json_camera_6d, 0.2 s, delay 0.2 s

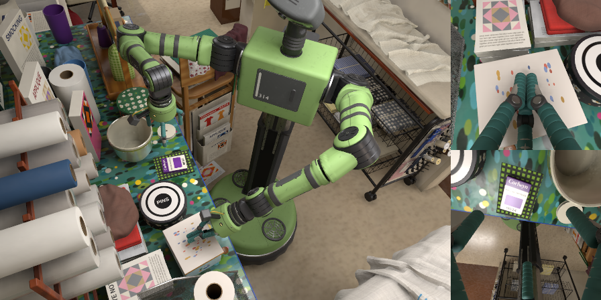R -195 -59 1115, -6 59 81, -91 -37 20, 102. L -96 250 982, -82 49 30, -49 -87 9, 2. Camera 2055, 6 -58 -81
{"right": {"position": [-0.195, -0.059, 1.115], "rotation": [-0.412, 0.721, -0.557, -0.909, -0.366, 0.198], "gripper": 0.102}, "left": {"position": [-0.096, 0.250, 0.982], "rotation": [-0.302, 0.075, -0.950, -0.488, -0.869, 0.086], "gripper": 0.002}}

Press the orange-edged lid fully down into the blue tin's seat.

{"right": {"position": [-0.196, -0.059, 1.115], "rotation": [-0.412, 0.722, -0.557, -0.909, -0.366, 0.198], "gripper": 0.102}, "left": {"position": [-0.097, 0.259, 0.996], "rotation": [-0.302, 0.074, -0.951, -0.488, -0.869, 0.088], "gripper": 0.000}}
